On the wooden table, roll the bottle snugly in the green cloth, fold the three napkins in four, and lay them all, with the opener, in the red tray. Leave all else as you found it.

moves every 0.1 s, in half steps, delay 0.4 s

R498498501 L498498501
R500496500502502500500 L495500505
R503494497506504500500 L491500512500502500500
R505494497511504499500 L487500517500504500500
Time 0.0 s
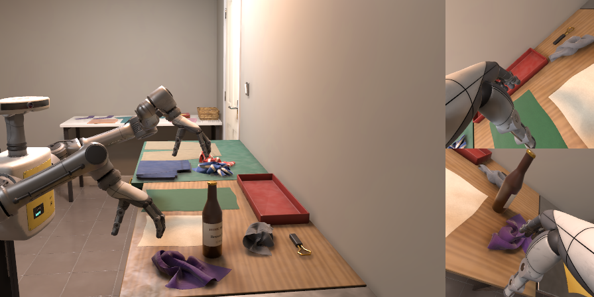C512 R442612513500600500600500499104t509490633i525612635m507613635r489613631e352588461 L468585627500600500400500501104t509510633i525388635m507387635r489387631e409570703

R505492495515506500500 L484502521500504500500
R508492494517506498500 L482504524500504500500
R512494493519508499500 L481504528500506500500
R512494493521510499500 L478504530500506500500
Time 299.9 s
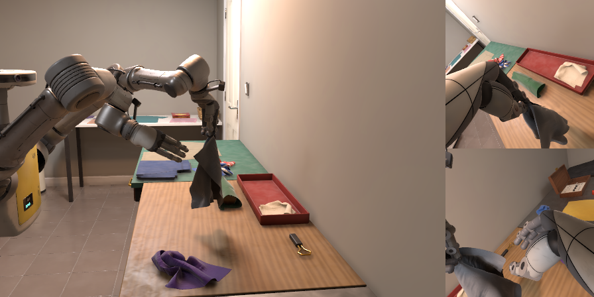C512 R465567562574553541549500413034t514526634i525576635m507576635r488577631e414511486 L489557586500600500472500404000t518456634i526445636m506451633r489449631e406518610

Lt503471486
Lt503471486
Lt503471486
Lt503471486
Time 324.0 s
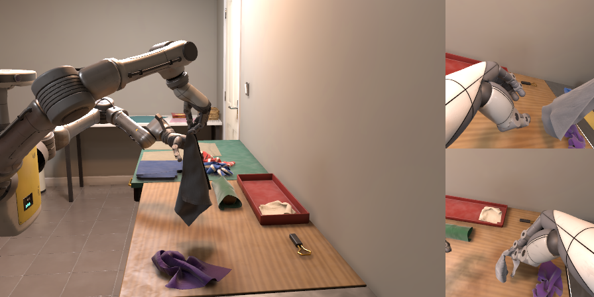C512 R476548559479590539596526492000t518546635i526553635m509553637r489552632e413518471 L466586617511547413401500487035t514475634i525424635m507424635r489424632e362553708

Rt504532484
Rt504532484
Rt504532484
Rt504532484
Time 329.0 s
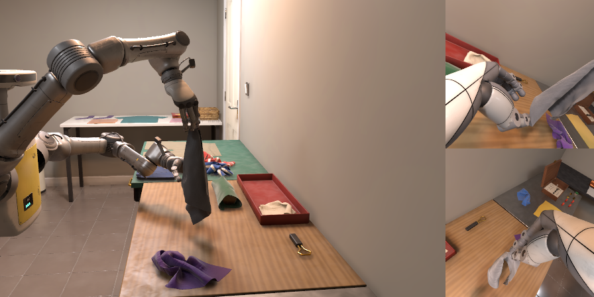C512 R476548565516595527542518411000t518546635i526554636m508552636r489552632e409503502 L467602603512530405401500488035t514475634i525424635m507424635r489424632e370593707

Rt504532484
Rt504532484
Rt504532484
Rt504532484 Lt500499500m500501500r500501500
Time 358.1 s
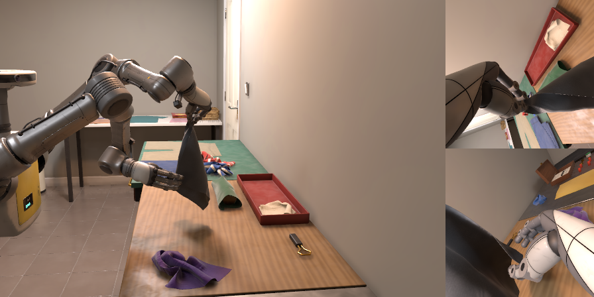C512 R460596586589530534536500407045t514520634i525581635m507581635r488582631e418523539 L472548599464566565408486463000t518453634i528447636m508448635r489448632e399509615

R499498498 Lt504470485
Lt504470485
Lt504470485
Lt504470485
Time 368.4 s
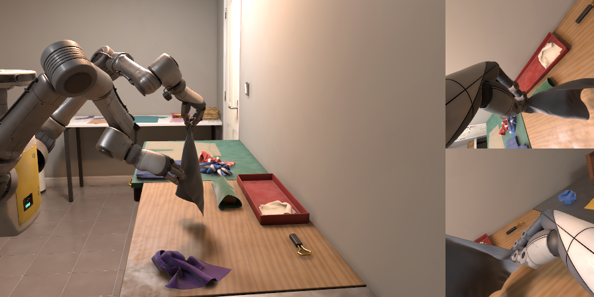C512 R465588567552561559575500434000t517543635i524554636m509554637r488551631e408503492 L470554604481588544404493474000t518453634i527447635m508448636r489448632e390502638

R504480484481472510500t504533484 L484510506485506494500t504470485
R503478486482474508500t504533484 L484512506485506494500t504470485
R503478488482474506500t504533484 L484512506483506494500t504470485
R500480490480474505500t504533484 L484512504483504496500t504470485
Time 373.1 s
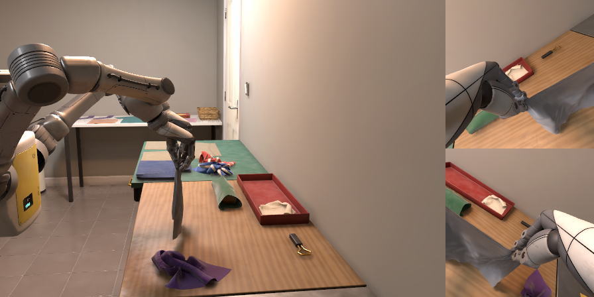C512 R467578555497599513598500519000t517544635i524553635m509554637r488551631e402507469 L461577606500599486400499494000t518453634i527447635m509448636r489448632e378520682

R532524502t504533484 L534522504t504470485
R532522504t504533484 L534520504t504470485
R534520504t504533484 L533520506t504470485
R534518504t504533484 L533518506t504470485
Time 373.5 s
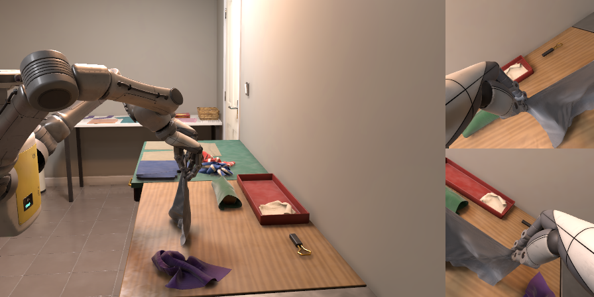C512 R473585556497599513598500519000t517544635i524553635m509554637r488551631e407510471 L466585607500599486400499494000t518453634i527447635m509448636r489448632e382523681

R534518504t504533484e524518520 L536518505t504470485
R536516503t504533484 L536516505t504470485
R538512505t504533484 L536514505t504470485
R536512505t504533484 L536512505t504470485
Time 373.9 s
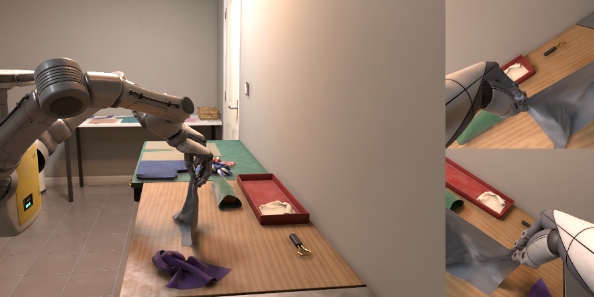C512 R481590557497599513598500519000t517544635i524553635m509554637r488551631e412514474 L474590608500599486400499494000t518453634i527447635m509448636r489448632e387526679

R536510503t504533484 L538510505t504470485
R538508505t504533484 L538508505t504470485e523512481
R538506505t504533484 L538506505t504470485e524510479
R536504505t504533484 L535504507t504470485
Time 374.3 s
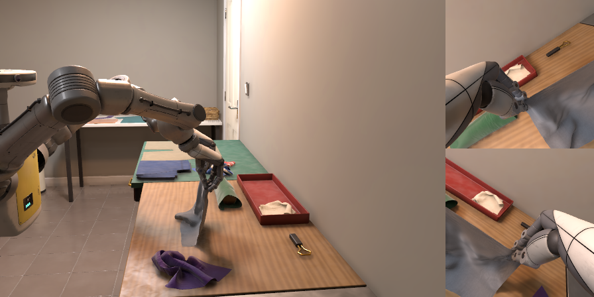C512 R489594558497599513598501519000t517544635i524553635m509554637r488551631e417518478 L483594609500599486400499494000t518453634i527447635m509448636r489448632e392529677

R532502504t504533484 L530504505t504470485
R526500502t504533484 L526502504t504470485
R522500501t504533484 L522500503t504470485
R518500502t504533484 L518498502t504470485
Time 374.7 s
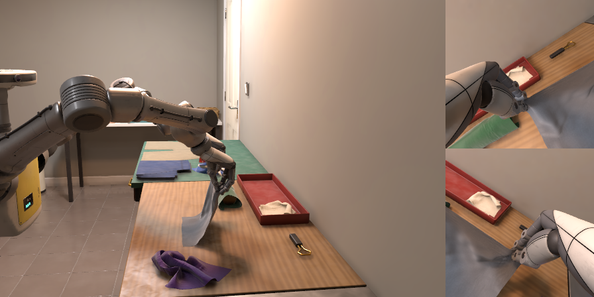C512 R498596559497599513598501519000t517544635i524553635m509554637r488551631e421523481 L492596610500599486400499494000t518453634i527447635m509448636r489448632e397532673

R514500501t504533484 L516498502t504470485
R508498500t504533484 L508498502t504470485
Rt504533484 Lt504470485
Rt504533484 Lt504470485
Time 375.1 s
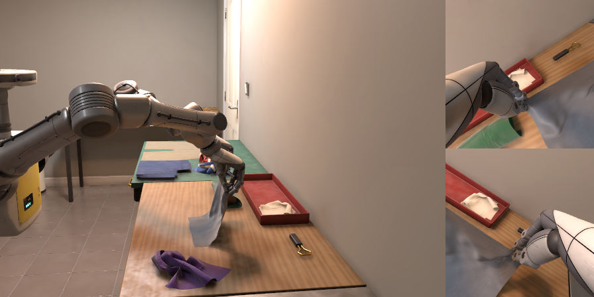C512 R505597560497599513598500519000t517544635i524553635m509554637r488551631e425527484 L498597611500599486400499494000t518453634i527447635m509448636r489448632e400534670

Rt504533484 Lt504470485
Rt504533484 L498498500t504470485
Rt504533484 Lt504470485
Rt504533484 Lt504470485
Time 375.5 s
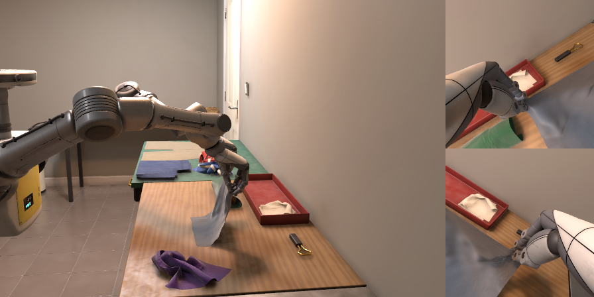C512 R507597560497599513598500519000t517544635i524553635m509554637r488551631e426529485 L501598611500599486400499494000t518453634i527447635m509448636r489448632e401535669

R498504500t504533484 L498504500t504470485
R500512500t504533484 L498512500t504470485
R504520501t504533484 L500518500t504470485
R506522501t504533484 L500522502t504470485
R504526499t504533484 L500526502t504470485e509514496
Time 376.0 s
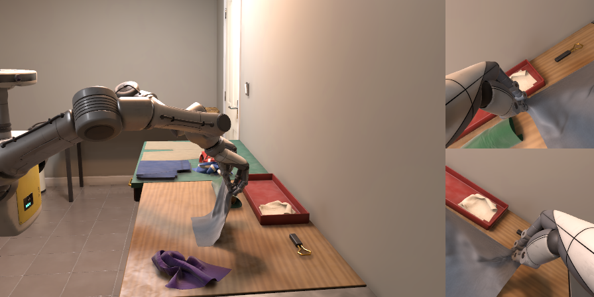C512 R507597560497599514598500519000t517544635i524553635m509554637r488551631e426529485 L501598611500599486400499494000t518453634i527447635m509448636r489448632e402535669

R502528499t504533484 L500528500500502498500t504470485e510514494
R500528498t504533484 L500528498t504470485
R500530498500498498500t504533484e510516509 L498530500t504470485
R500530500t504533484 L498530500t504470485
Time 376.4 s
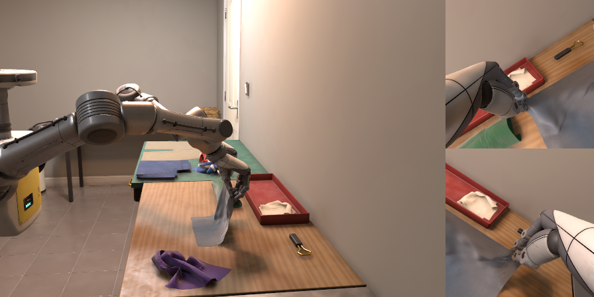C512 R509602560497599513598500519000t517544635i524553635m509554637r488551631e427531485 L501602611500599486400499494000t518453634i527447635m509448636r489448632e402537669

R498526500t504533484 L496528501t504470485
R494522499501500496500t504533484 L494522500499500496500t504470485
R490520498502500492500t504533484 L490518500500500490500t504470485
R486516497501500488500t504533484 L484518500501500486500t504470485
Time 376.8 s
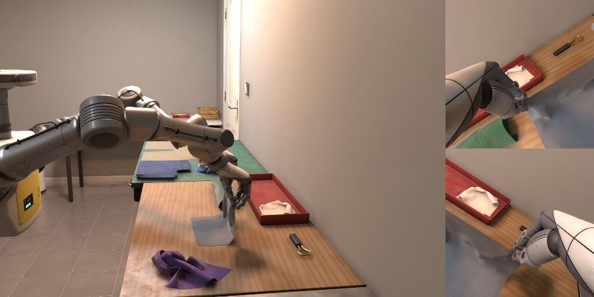C512 R510609560498599514598500520000t517544635i524553635m509554637r488551631e428534486 L502609611501599486400500495000t518453634i527447635m509448636r489448632e404540669

R480514497501500486500t504533484 L480516499501500486500t504470485
R478516497502500484500t504533484 L480516499500500485500t504470485
R478516497504500484500t504533484e492480516 L480514499500500484500t504470485e492526523
R476516496503500486500t504533485e495488511 L478514499500500485500t504470485
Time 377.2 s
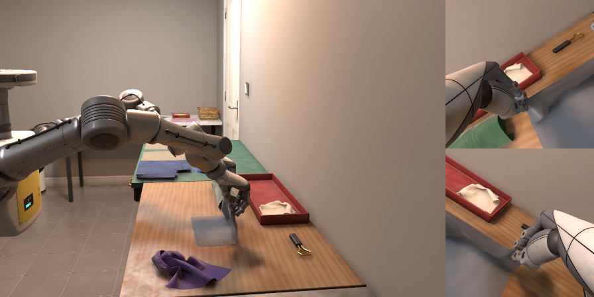C512 R509614560501599515598496520000t517544635i524553635m509554637r488551631e429534486 L501614611505599487400505495000t518453634i527447635m509448636r489448632e404543671

R475514494501500488500t504533485e498492508 L476514496499500487500t504470485
R475516494501502488500t504533484e499496504 L476514498501500488500t504470485
R475514494501502488500t504533484e500502500 L474514498501502486500t504470485
R472512495503500488500t504533484e503510488 L472514497500502485500t504470485
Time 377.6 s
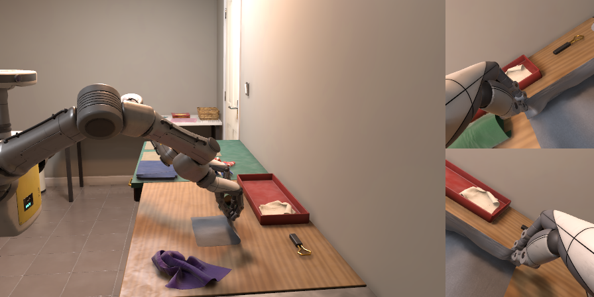C512 R505618560513598517597484520000t517544635i524553635m509554637r488551631e426528489 L497618611517598487401516495000t518453634i527447635m508448636r489448632e402548676

R470512495503500486500t504533484 L470512497499500487500t504470485
R472514495501500486500t504533484 L472512497501500488500t504470485
R472516495501500488500t504533484 L472516495501500488500t504470485
R472518495501500486500t504533484 L472518497500500485500t504470485
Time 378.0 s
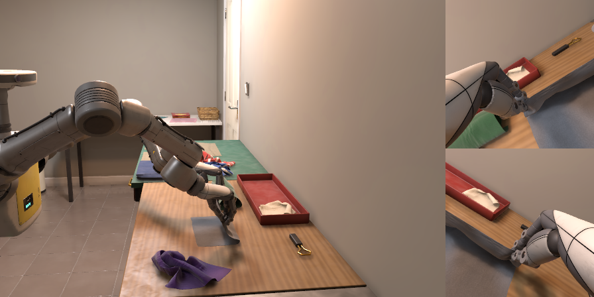C512 R500621559522596518595475519000t517544635i524553635m509554637r488551631e425526489 L492622610526596488404526496000t518453634i527447635m508448636r489448632e400554681

R472518495504500484500t504533484 L472518497500500485500t504470485
R472518495504500484500t504533484 L474516498501500486500t504470485
R472518495503500486500t504533484 L472518497501500486500t504470485e496530509
R475518494503500488500t504533484 L474518498501500488500t504470485
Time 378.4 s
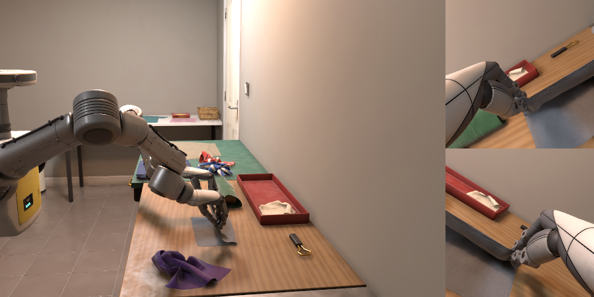C512 R495625558531593520592465518000t517544635i524553635m509554637r488551631e426531483 L487625609536593488407535495000t518454634i527447635m508448636r489448632e398561686

R477518494502500492500t504533484 L478518497t504470485
R481518495t504533484 L482520498499502498500t504470485
R484518498t504533484 L484518498t504470485
R486518499t504533484 L486516499500500500500t504470485
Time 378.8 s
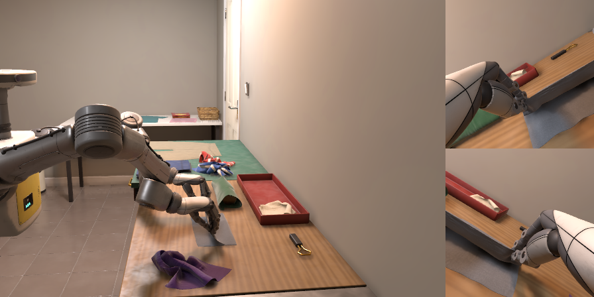C512 R490629557541588522588455517000t517544635i524553635m509554637r488551631e428538478 L481629609545588489411545496000t518454634i527447635m508448636r489448632e396568689

R488516497t504533484 L488514499t504470485
R491514496t504533484 L490514498t504470485
R492510498t504533484 L492512498t504470485
R494506499t504533484 L494506500t504470485
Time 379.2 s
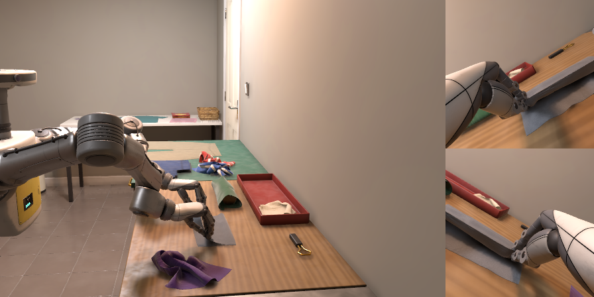C512 R486633557543587523587453517000t517544635i524553635m509553636r488551631e429542477 L478633608547587488412547496000t518454634i527447635m508448636r489448632e395573690

Rt504533484 Lt504470485
Rt504533484 Lt504470485
Rt504533484 Lt504470485
Rt504532484 Lt504470485
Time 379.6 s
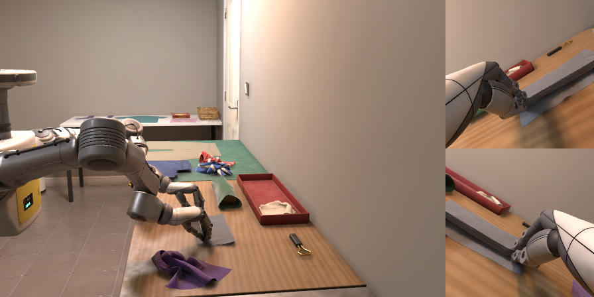C512 R484636557543587523587453517000t517544635i524553635m509553636r488551631e430545477 L476636608547587488412547496000t518454634i527447635m508448636r489448632e395576690

R496498499t503525488i497488494m497493495r500503500 L496496499t502477489i494513494m498506496r500497500
R494496499500500502500t500507496i500502499m498504498r500508500 L494494499500500502500t500496497i497499499m498494499r500489501
R492494498499500504500t498491499i500511500m499514499r500513500 L494494499499498504500t498512500i498487500m499484502r500486500
R492494498499500504500t498486500i501515500m500513500r500516501 L495494497t497516501i500485501m500487501r500490499
R492496498499500504500t497484501i500514500m500512501r500511500 L493496496501500504500t497517501i499486499m499487500r500492499
R494496500499498506500t499493500i500507500m500505500 L492496498500500506500t499507500i499495499m499495498r500495500
R492496500499500506500t500499500i500501500 L492496498499500506500t500501500i499500499m499498499
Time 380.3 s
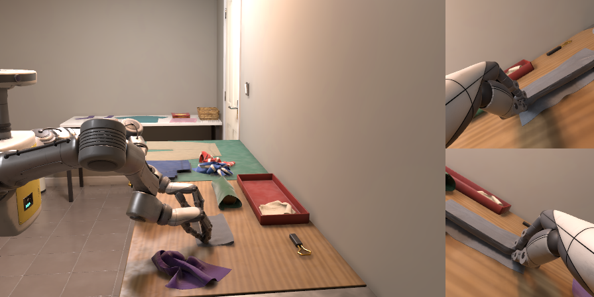C512 R484636557543588523587453517000t518545634i524555635m507554635r488555631e430545477 L475636608546588488411546496000t518453634i527444636m507446635r489444632e395576690

R492496498499500506500 L492496498499500506500e503482497
R492498498498500508500 L492496498500500508500e503482497
R492498498498500510500i500499500e496480509 L492496498501500511500e505484497
R490498498497500512500 L490498500499500512500e500484498
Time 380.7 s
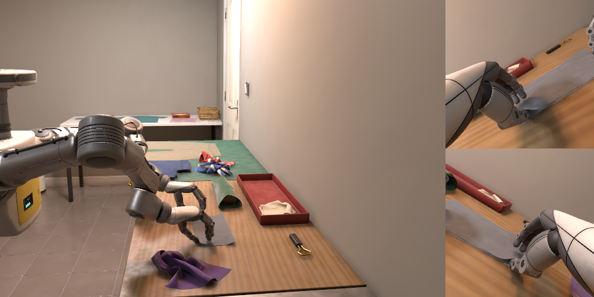C512 R482636557539589522588457518024t515530634i525571635m507569635r488570631e430543477 L474635608543589489410543495024t515470634i525429635m506430635r489431631e395574690

R488498499497500514500 L488498499499500512500
R488500499497500514500 L488500497499500512500
R488498497497500512500 L488498497499500512500
R488498497497500512500 L488498497501500513500
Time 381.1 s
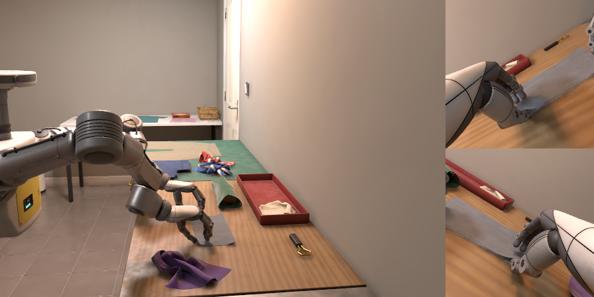C512 R481636556534592521591462518022t515531634i525570635m507570635r488570631e429540478 L473635608538592488407537495022t515469634i525430635m506430635r489431631e396571689

R486498499497500512500 L486498497501500513500
R486498499497500512500 L486498497499500512500
R486496499497500512500 L484498498499500512500
R484498498500500510500 L484498498500500510500
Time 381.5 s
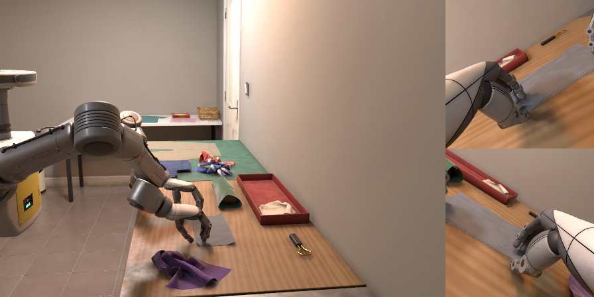C512 R478636556525595519594472519022t515531634i525569635m507570635r488570631e427536479 L470636607529595487404529494022t515469634i525430635m506430635r489431631e395567689

R484498496500500508500 L484496496500500508500
R484496496498500508500 L486496497500500508500
R486494497498500508500 L486494499500500506500
R486490499499500506500 L486488499499500504500e499480498
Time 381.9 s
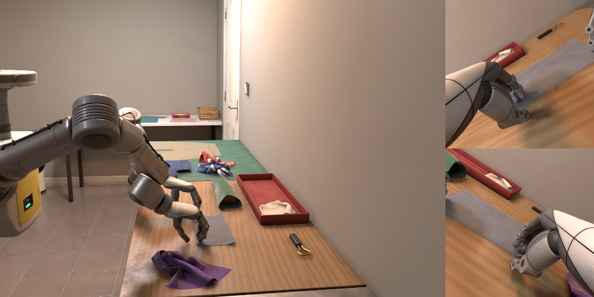C512 R475636556516597517596480519022t515531634i525569635m507570635r488570631e426533480 L467636607520597487402519494022t515469634i525430635m506430635r489431631e395563689

R486482499499500504500 L488480499499500504500e496476499
R488472497499500504500 L488472499501500504500
R488466497499500504500 L488468497501500504500
R490464500499500504500e483470504 L488466497499500504500
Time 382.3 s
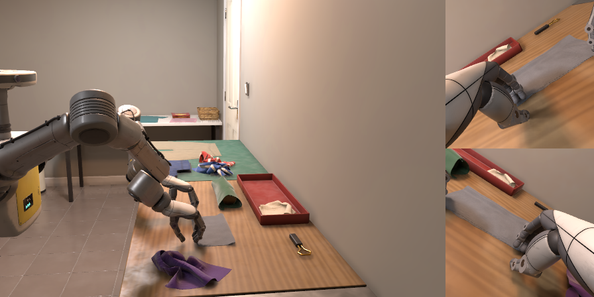C512 R472635555510598516597487519022t515531634i525569635m507570635r488570631e425530480 L464635607514598487401514495022t515469634i525430635m506430635r489431631e395561689

R490468498e484472504 L490466498
R492472498 L494470499
R494476500 L494476499
R496486499 L496486499
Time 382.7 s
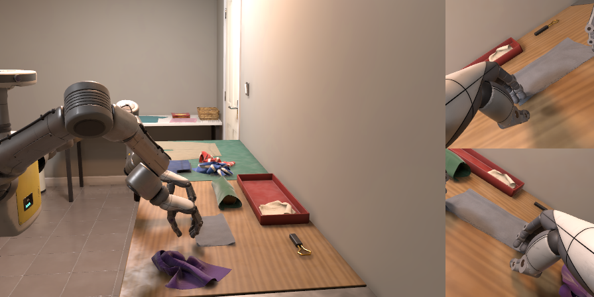C512 R469630555508599515598489519022t515531634i525569635m507570635r488570631e422525480 L461630606511599487401511494022t515469634i525430635m506430635r489431631e394555689

hold
L498498500
hold
hold
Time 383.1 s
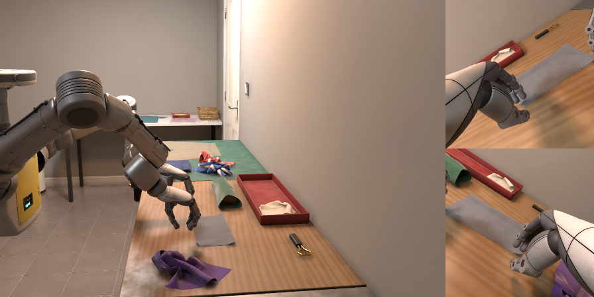C512 R468624555506599515598491519022t515531634i525569635m507570635r488570631e419520480 L460624606510599486401510494022t515469634i525430635m506430635r489431631e392551689

B503502494
B509507481
B516513465
B523518451
B528521441
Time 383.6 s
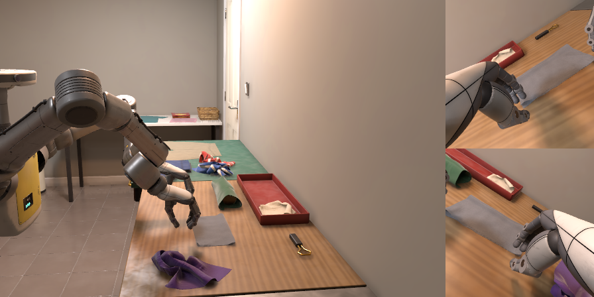C512 R468624555506599515598491519022t515531634i525569635m507570635r488570631e418520480 L460624606510599486401509494022t515469634i525430635m506430635r489431631e391550689

B531523433
B533524430
L497496497502500500500 B532523432
B529521438
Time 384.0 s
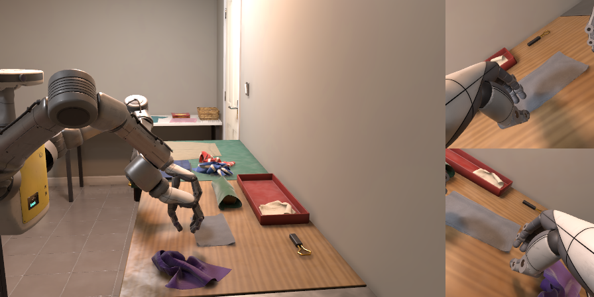C512 R472624545508599514599491510022t515531634i525569635m507570635r488570631e416520476 L469623597509599485401510504022t515469634i525430635m506430635r489431631e409550686

L496498499500500500500 B525519446
B520515457
B513510472
L496496499 B505504488
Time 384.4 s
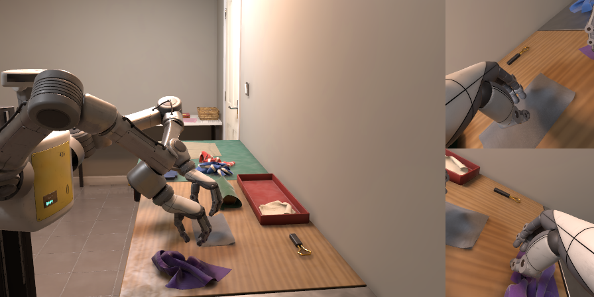C512 R479624525511599512599491489022t515531634i525569635m507570635r488570631e409520468 L487624576505599484404509525022t515469634i525430635m506430635r489431631e447550675

hold
hold
hold
hold
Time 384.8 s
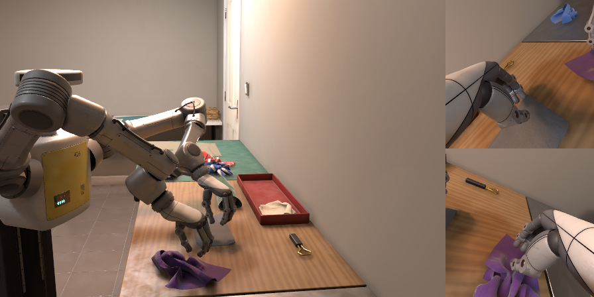C512 R481624511512599511597491476022t515531634i525569635m507570635r488570631e404520463 L496624560503599484408509537022t515469634i525430635m506430635r489431631e469550664

hold
hold
hold
hold
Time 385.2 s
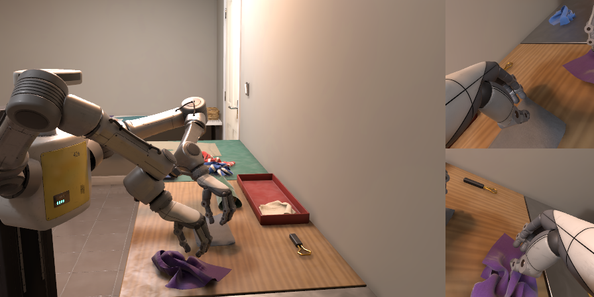C512 R480623510512599511596491475022t515531634i525569635m507570635r488570631e403520463 L495623560503599484408509538022t515469634i525430635m506430635r489431631e469550664

hold
L497498505500508500500t500501500i500498500m500498500r500498500
L495498513502516499500t499505500i500495500m500495500r500494500
L493498519502522499500t499508500i500492500m500492500r500491500
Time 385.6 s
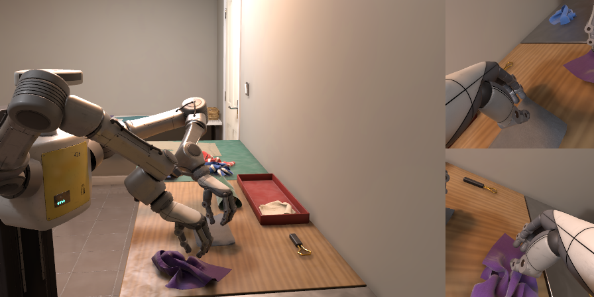C512 R481624510512599511596491475022t515531634i525569635m507570635r488570631e404520463 L495623560503599484408509538022t515469634i525430635m506430635r489431631e469550664

L493498519504526499500t498510499i500490500m500490500r500490500
L494498523505530497500t498510499i500489500m500489500r500490500
L494498525505532497500t499508500i500492500r500492500
L491500527504534499500
